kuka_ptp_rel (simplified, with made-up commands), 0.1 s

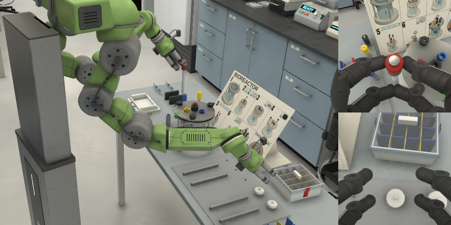R joints 37 -27 62 58 43 -68 71, 531 -427 106, 66 -6 -75, -10 -99 0, 50, tips 19 -33 147, 18 33 147, -18 33 146, -18 -33 147. L joints -4 -35 85 79 52 -113 108, 534 100 333, 55 -29 -78, -48 -88 -1, 13, tips 18 14 145, 18 -15 145, -18 -5 141, -18 4 141. Torso joints 781. Base. Camera -481 -1223 1033, 51 71 -49, 82 -57 3

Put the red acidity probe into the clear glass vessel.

R: PTP_REL {A1 0.01, A2 -0.05, A3 0.04, A4 0.05, A5 0.02, A6 -0.04, A7 0.01}
L: PTP_REL {A1 -1.04, A2 2.68, A3 -0.77, A4 -2.20, A5 1.26, A6 0.00, A7 -1.43}
L: GRIP(0.0)
